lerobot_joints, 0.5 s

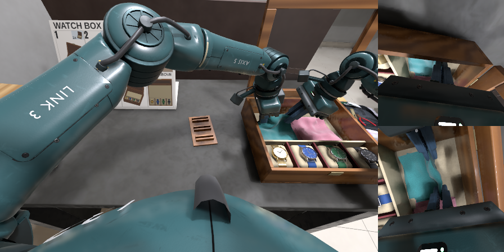R joints 64 56 -59 87 -88 85 -69, 511 -286 49, 6 36 -93, 99 8 9, 8. L joints 102 -21 -122 51 -54 54 154, 500 -202 50, 11 -28 -95, 99 7 9, 3. Torso joints 259. Base. Head 6 49. Camera 107 8 434, 66 7 -75, 10 -100 0
{"right_j1.pos": 63.8, "right_j2.pos": 55.7, "right_j3.pos": -59.5, "right_j4.pos": 86.9, "right_j5.pos": -87.7, "right_j6.pos": 84.9, "right_j7.pos": -68.8, "right_grip.pos": 7, "left_j1.pos": 102.5, "left_j2.pos": -20.9, "left_j3.pos": -122.3, "left_j4.pos": 50.6, "left_j5.pos": -53.5, "left_j6.pos": 53.9, "left_j7.pos": 154.1, "left_grip.pos": 3, "t1.pos": 259.0, "forward.pos": 0.0, "left.pos": 0.0, "turn_left.pos": 0.0, "pan.pos": 5.7, "tilt.pos": 48.8}

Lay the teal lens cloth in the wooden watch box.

{"right_j1.pos": 62.2, "right_j2.pos": 56.1, "right_j3.pos": -59.3, "right_j4.pos": 87.5, "right_j5.pos": -89.3, "right_j6.pos": 80.8, "right_j7.pos": -69.9, "right_grip.pos": 5, "left_j1.pos": 101.1, "left_j2.pos": -20.5, "left_j3.pos": -121.5, "left_j4.pos": 51.5, "left_j5.pos": -60.1, "left_j6.pos": 52.1, "left_j7.pos": 156.9, "left_grip.pos": 4, "t1.pos": 257.5, "forward.pos": 0.0, "left.pos": 0.0, "turn_left.pos": 0.0, "pan.pos": 5.8, "tilt.pos": 48.8}
